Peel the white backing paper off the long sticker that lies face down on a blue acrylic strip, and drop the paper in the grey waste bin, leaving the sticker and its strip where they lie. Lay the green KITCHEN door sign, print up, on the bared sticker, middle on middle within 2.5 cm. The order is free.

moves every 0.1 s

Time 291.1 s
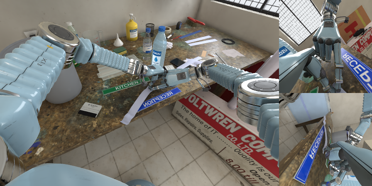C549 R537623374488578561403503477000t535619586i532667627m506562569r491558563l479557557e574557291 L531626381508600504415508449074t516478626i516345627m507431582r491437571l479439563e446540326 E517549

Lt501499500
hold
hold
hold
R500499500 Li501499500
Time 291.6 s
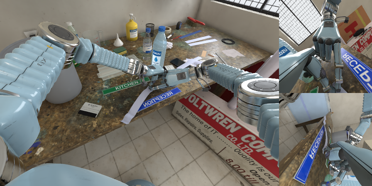C549 R537623374488578561403503477000t535619586i532667627m506562569r491558563l479557557e574557291 L531626381508600504415508449073t517478626i516345627m507431582r491437571l479439563e446540326 E517549

R500497501
hold
R499499500l501501499
Lt500499500
Lt499499500
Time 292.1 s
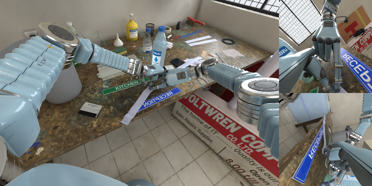C549 R537623375488578561403503477000t535619586i532667627m506562569r491558562l479558556e574556292 L531626381508600504415509449073t517477626i517344627m507431582r491437571l479439563e446540326 E517549

Li499501501
Rl501500500
Li499501500
hold
Lt500501500
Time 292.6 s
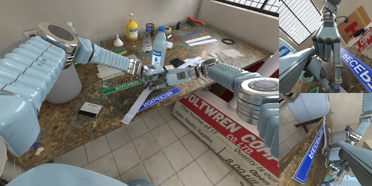C549 R537623375488578561403503477000t535619586i532667627m506562569r491558562l479558556e574556292 L531626381508600504415509449072t516476626i516345627m507431582r491437571l479439563e446541326 E517549

R500499500l500500501
hold
Li501500500
Rl501500500
R500498498
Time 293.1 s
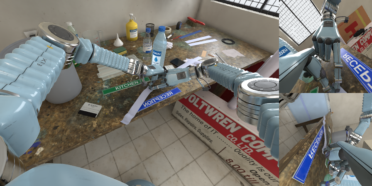C549 R537622375488578561403503477000t535619586i532667627m506562569r491558563l479558557e574556292 L531626381508600504415509449073t516478626i516345627m507431582r491437571l479439563e446541326 E517549

R501493494
R501491491499501500500
R501495490496505503500
R500501490493510505500
R500504490492512506500
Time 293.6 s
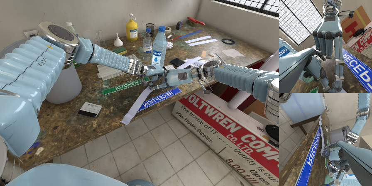C549 R537621370490581558401499485000t535619586i532667627m506562569r491558563l479558557e586551288 L531626381508600504415508449073t516478626i517345627m507431582r491437571l479439563e446540326 E517549

R500504490491511506500
R499503490491511506500
R498503491491512506500
R498503490492512506500
R499503490492511505500
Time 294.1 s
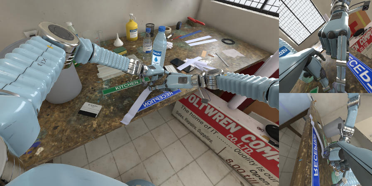C549 R537623365492589545401487509000t535619586i532667627m506562569r491558563l479558557e595550282 L531626381508600504415508449073t516478626i517345627m507431582r491437571l479439563e446540326 E517549

R498502490492511505500
R497502490492511506500 Lt501499500
R496503490492512506500
R496503492492512505500
R495503492492512504500
